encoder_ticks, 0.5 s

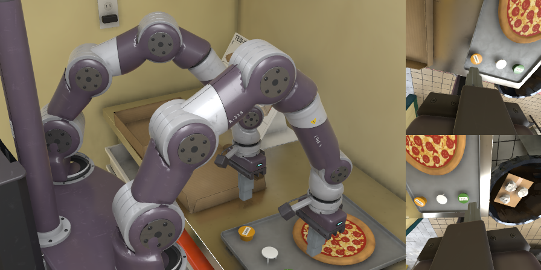R joints 14 25 20 105 6 30 -16, 419 -269 1021, 0 5 -100, -5 -100 -5, 0. L joints -29 30 24 88 4 37 23, 431 -27 1020, -1 -4 -100, -4 -100 4, 0. Torso joints 810. Base. Camera -277 -813 1788, 51 70 -49, 81 -59 0
2207,2333,2279,3243,2112,2393,1865,0,1722,2395,2317,3047,2096,2473,2310,0,810,0,0,2048

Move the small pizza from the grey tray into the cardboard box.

2210,2439,2257,3119,2127,2416,1817,0,1730,2480,2297,2959,2080,2478,2349,0,810,0,0,2048
